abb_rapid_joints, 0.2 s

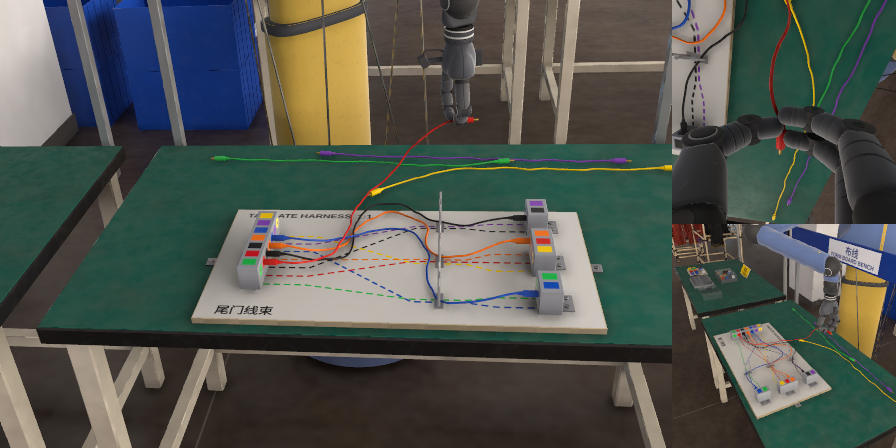R joints 77 40 -103 118 -75 -20 22, 579 -167 162, 0 0 -100, -81 58 0, 0, tips 0 -12 160, 15 3 159, -15 11 161. Torso joints 941. Base. Camera 1666 -1317 882, -68 51 -52, 62 78 -6
MoveAbsJ [76.7,40.3,-103.4,118.1,-75.2,-19.6,22.2], vmax, fine, tool0;
g_MoveTo 0.0;
Set_thumb [0.0,-12.4,159.6];
Set_index [15.2,3.0,158.9];
Set_middle [-15.2,10.8,161.0];
Set_torso [940.9];
Set_base [0.0,0.0,0.0];

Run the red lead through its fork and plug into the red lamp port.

MoveAbsJ [80.1,43.3,-101.8,119.2,-77.2,-15.6,21.8], vmax, fine, tool0;
Set_thumb [0.0,4.0,148.1];
Set_index [15.2,-7.0,151.9];
Set_middle [-15.2,-4.8,152.5];
